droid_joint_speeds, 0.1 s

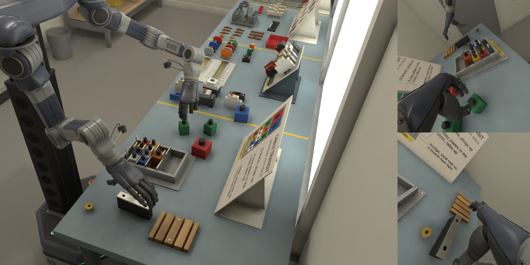R joints -15 16 38 107 -2 -83 -22, 480 -313 98, -1 -9 -100, 100 -10 0, 96, tips 15 -36 106, 21 130 107, 4 130 108, -12 131 105, -31 124 85. L joints 52 56 -80 85 84 -72 -53, 483 147 100, 0 0 -100, -21 98 0, 25, tips 14 -27 124, 24 -66 125, 7 -67 125, -10 -40 66, -22 -39 59. Torso joints 638. Base. Camera 877 -953 960, -22 74 -63, 95 32 5

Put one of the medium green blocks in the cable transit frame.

[0.00, 0.00, 0.00, 0.00, 0.00, 0.00, 0.00, 0.00, 0.000, 0.000, 0.000, 0.000, 0.000, 0.000, 0.000, 0.000, 0.000, 0.000, 0.000, 0.000, 0.000, 0.000, 0.000, 0.00, -0.08, -0.04, -0.07, -0.05, 0.06, -0.08, 0.76, 0.003, -0.020, 0.005, 0.000, 0.026, 0.000, 0.000, 0.025, 0.000, 0.000, 0.000, 0.000, 0.000, 0.000, 0.000, -0.001, 0.000, 0.000, 0.00]
